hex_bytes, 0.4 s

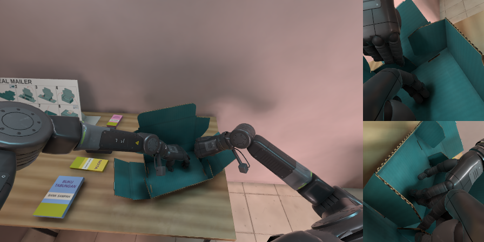R 85 561 392, -10 89 45, -97 0 -22, 0, tips 14 41 123, 17 52 125, 6 45 62, -10 43 56, -22 42 51. L -15 594 348, 0 100 0, -92 0 -39, 39, tips 15 -22 124, 24 -78 126, 7 -75 125, -10 -40 66, -22 -39 60. Base. Camera 612, 0 68 73, 100 0 0

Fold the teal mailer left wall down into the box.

8018078057EE7F0808FF280080080080080080080080080080080080080080080081C98A3B884280C7FC91280584080480081D7FF7F27FE7FF800800800800800800800800800
